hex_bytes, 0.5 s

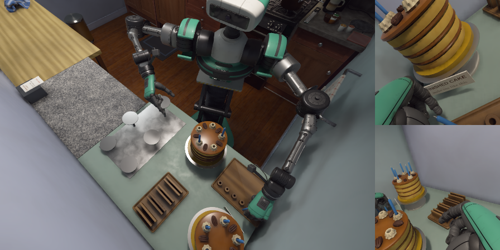R -79 610 458, 70 65 -29, -35 -3 -94, 60, tips 15 -5 124, 15 98 125, 6 44 74, -10 40 66, -22 39 60. L 268 807 52, -3 100 -6, 58 6 81, 8, tips 15 -30 124, 15 -64 126, 7 -43 74, -10 -41 66, -21 -39 60. Base. Camera 887, 1 87 50, 100 -1 0

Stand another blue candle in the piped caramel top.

8008008008008008005F6800800800800800800800800800800800800800800800800800800800800800FEA8017A9801817883803800800800800800800800800800800800800
